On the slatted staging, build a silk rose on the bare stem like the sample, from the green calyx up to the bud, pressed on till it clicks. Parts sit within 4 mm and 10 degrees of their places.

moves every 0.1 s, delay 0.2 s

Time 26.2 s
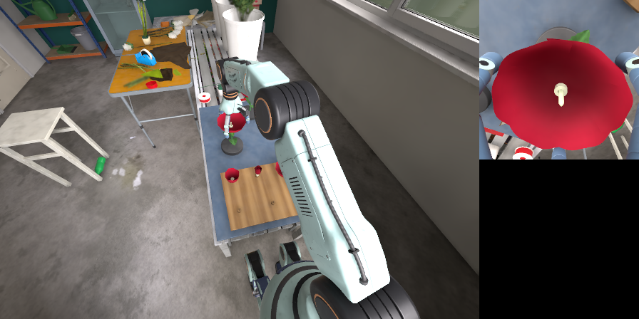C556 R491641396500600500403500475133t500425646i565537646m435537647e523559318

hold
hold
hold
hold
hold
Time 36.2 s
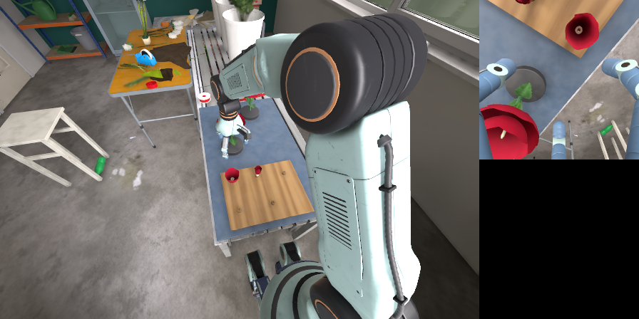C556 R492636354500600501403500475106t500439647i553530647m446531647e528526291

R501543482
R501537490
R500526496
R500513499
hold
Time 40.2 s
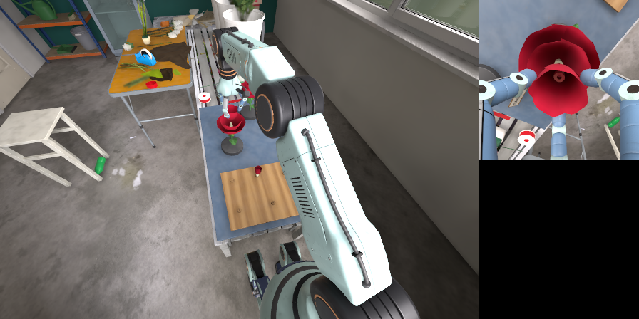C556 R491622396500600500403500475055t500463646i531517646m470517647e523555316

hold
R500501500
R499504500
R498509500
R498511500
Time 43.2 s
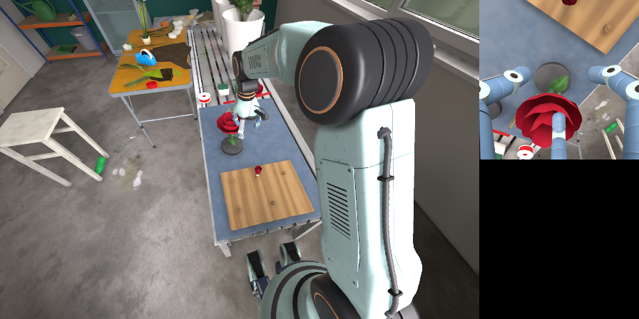C556 R509629369500600501403500475071t500457647i538522646m462522646e535527295

R520541470
R518539473
R515536477
R510527485
R505519491
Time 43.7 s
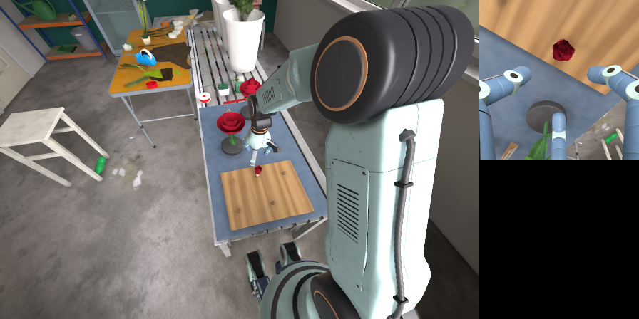C556 R519650353500600500403500475071t500457647i538522646m462522646e537526295

R502510496
hold
hold
hold
R500509501t500512500i490494500m510494500
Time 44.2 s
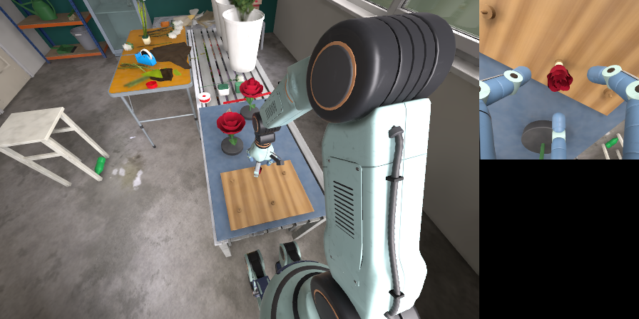C556 R522658350500600500403500475071t500457647i538522646m462522646e537528297

R501518501
R501518500t500512500i490494500m511494500
R500511500t500513500i490494500m511494500
R500506499t500512500i490494500m510494500
Rt500506500i490494500m510495500
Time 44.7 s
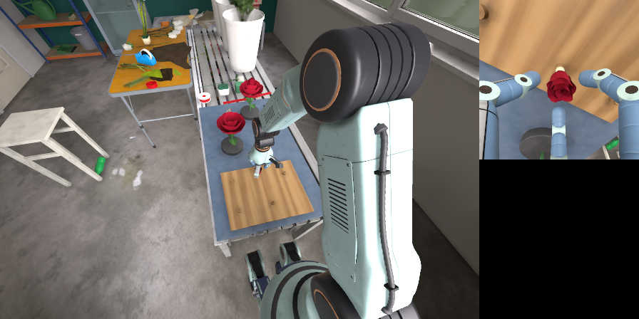C556 R522664350500600500403500475045t500471647i527516647m473515647e536531301

Rt500505500i495498500m505498500
Rt500502499i499500499m501500499
Rt500504498i498499498m503499498
Ri497498498m503498498
R500498501t500502499
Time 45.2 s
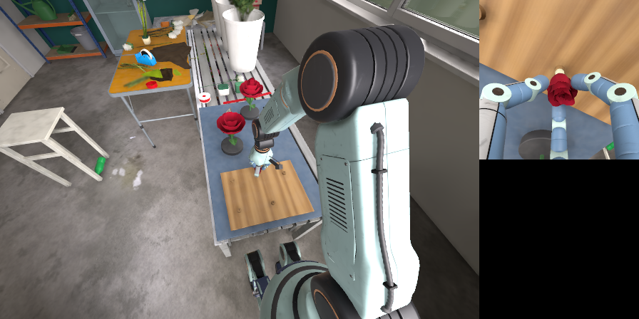C556 R522665350500600500403500475031t500479647i521512647m479512647e536532301

R499488501
R498476502
R494465509i497499499
R488457518
R484455524
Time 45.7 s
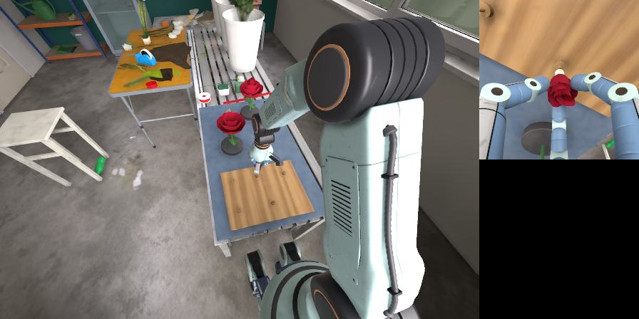C556 R520655352500600501403500475030t500479646i521512646m480512646e537527296

R481456528
R480459531
R479461532
R477462534
R476463535
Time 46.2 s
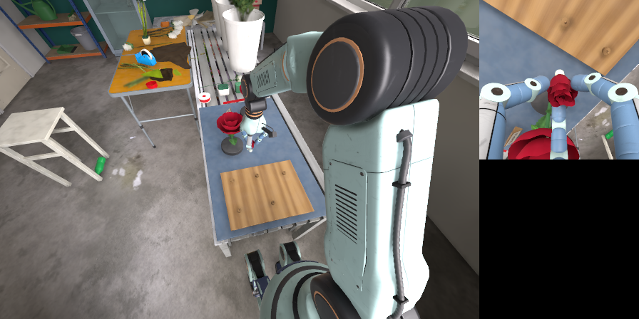C556 R510631367500600500403500475029t500479646i520512646m480512646e535527295

R476465537
R475469538
R473475540
R475484538
R480501530
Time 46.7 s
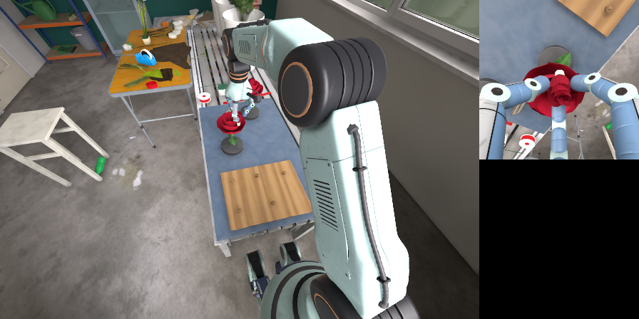C556 R497613387500600500403500475029t500479646i520512646m480511646e528540307

R486516521
R493524511
R498524504
R500514500
R500505500
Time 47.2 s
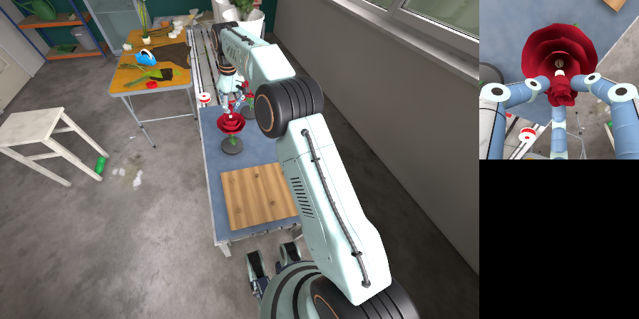C556 R491619396500600500403500475029t500479646i520512646m480511646e523555316

hold
Ri499498500
R500501500
R500504500
R500508500
R501510500
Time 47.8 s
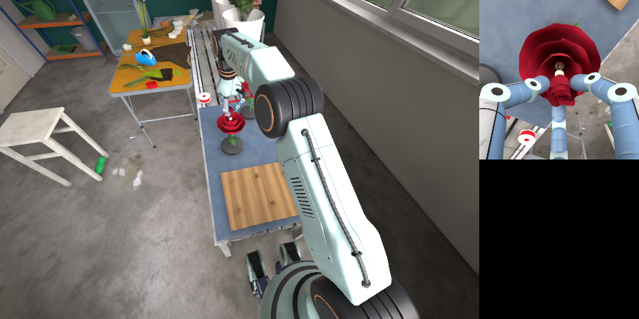C556 R491621396500600500403500475029t500479646i521511646m480511646e523555316

R501510500
R500509500
R499509500
R499506500
Rt500501500i497499499m502499500
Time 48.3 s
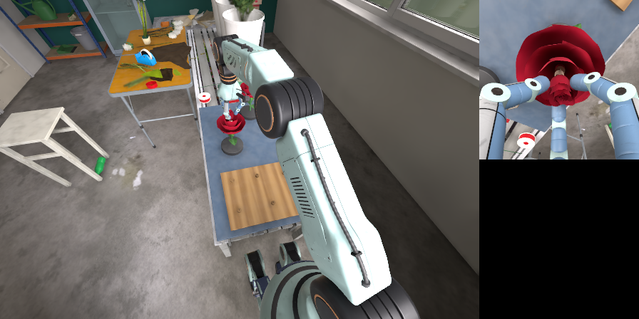C556 R491626396500600500403500475029t500479646i521511646m480511646e523556316

Ri497500499
hold
Ri499500499
R500499500i500499500m501500500
Rt500499500i502500500m499501500
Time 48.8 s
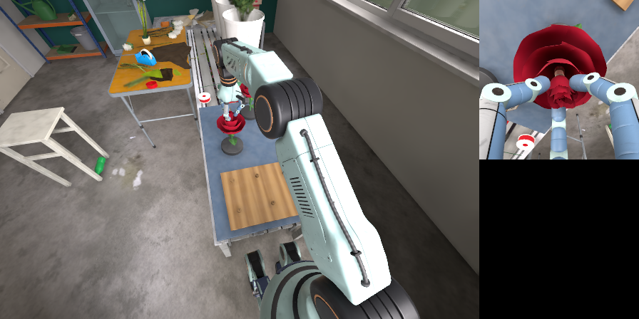C556 R491627396500600500403500475028t500480646i520511646m480511646e523556316

R500498500t500497500i503501501m497502500
R500497500t500494500i505503500m495503500
R500490500t500487500i510506500m490506500
R500484501i508506500m492505500
R500483500t500492500
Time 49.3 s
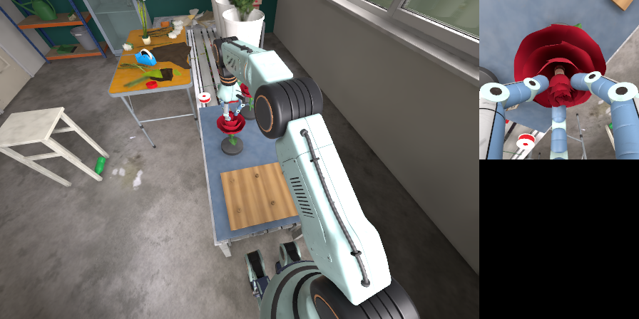C556 R491626396500600500403500475035t500476646i523512646m477513647e523556316

R500487500
R500493500
R500498500
hold
hold
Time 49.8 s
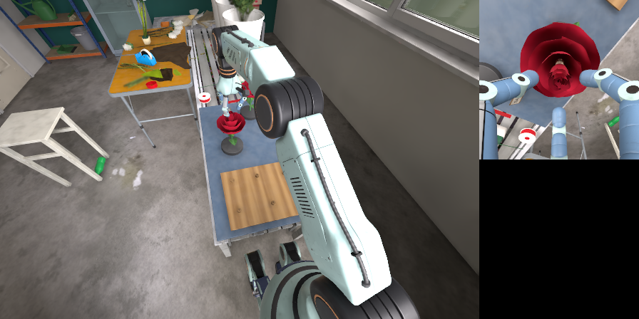C556 R491619397500600500403500475053t500466646i530517646m470517647e523555316

Rt500504500i496498500m504497500
hold
Rt500504500i496498500m504497500
Rt500504500i496498500m504498500
Rt500504500i496498500m505498500
Rt500504500i496498500
Rt500504500i496498500m504498500
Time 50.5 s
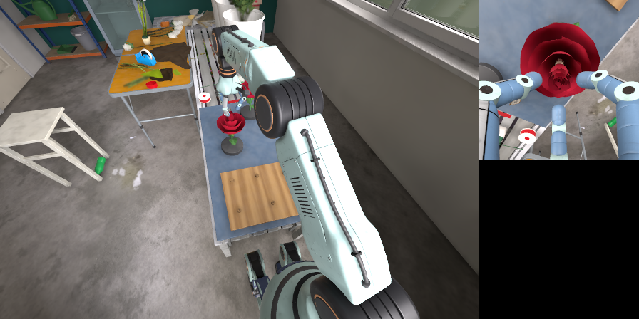C556 R491619397500600500403500475044t500470646i526515646m474514647e523555316

Rt500504500i496498500m504497500
Rt500504500i496497500m504497500
Rt500504500i496497500m504497500
Rt500504500i496497500m505498500
Rt500504500i496498500m505498500
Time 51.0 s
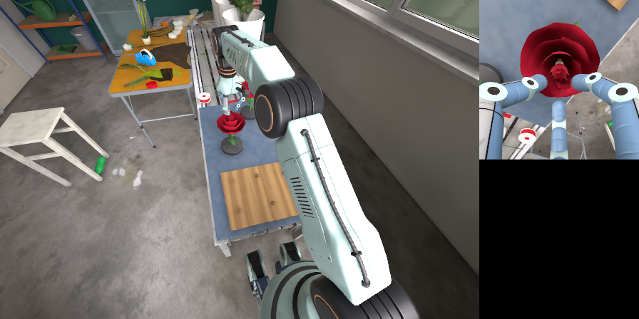C556 R491619397500600500403500475029t500477646i520512646m481511647e523555316

Rt500504500i496498500m505498500
Rt500504500i496498500m505497500
Rt500504500i496498500m504497500
Rt500504500i496498500m505497500
Rt500504500i496497500
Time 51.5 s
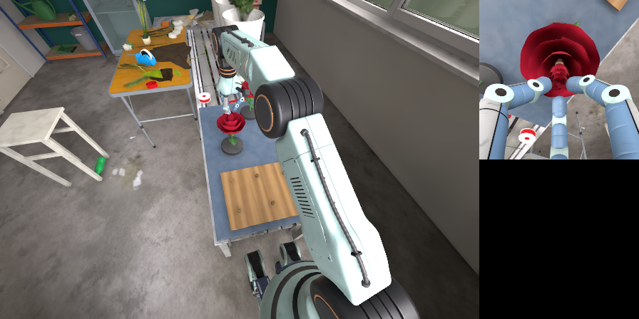C556 R491619397500600500403500475016t500483646i514508647m487508647e523555316

Rt500504500i496497500
Rt500501500i499499499m502499499
Rt500504499i494497497m506497497
Rt500502500i499500500m500500499
R500503500t500503499i495498499m504498498
